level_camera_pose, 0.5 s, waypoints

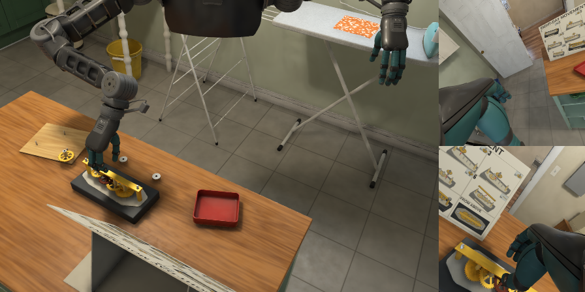R -288 771 749, 1 100 0, -52 0 -85, 30, tips 15 24 124, 23 69 125, 6 69 125, -10 40 66. L 452 528 895, 0 100 0, 3 0 100, 96, tips 15 12 123, 21 -106 124, 4 -106 125, -13 -107 122. Base. Camera 906, 2 68 73, 100 -3 0
R428693437501600500448500415030t500500500i500500500m500500500r500500500 L613632474500600500503500600096t500500500i500500500m500500500r500500500 B500500500

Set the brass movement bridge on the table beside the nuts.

R428700437497600495448494415024t501505499i500498500m500498500r500500499 B500499500
